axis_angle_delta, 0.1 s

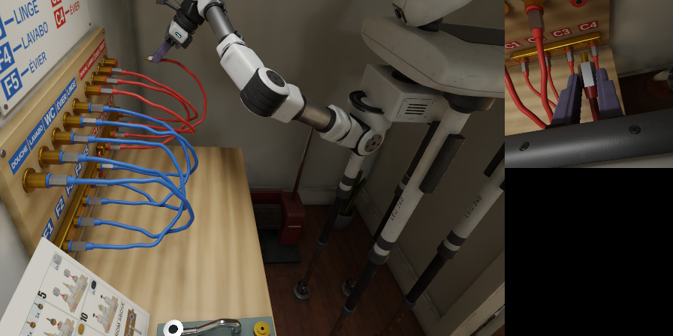R 832 -245 360, 61 -1 -79, -2 -100 -1, 18. Camera 737 754 709, -19 -78 -60, -98 15 12

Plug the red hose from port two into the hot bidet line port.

position: 4.5 -0.5 -1.3; rotation: 0.00 -0.80 -0.60 0.6; gripper: 0.0
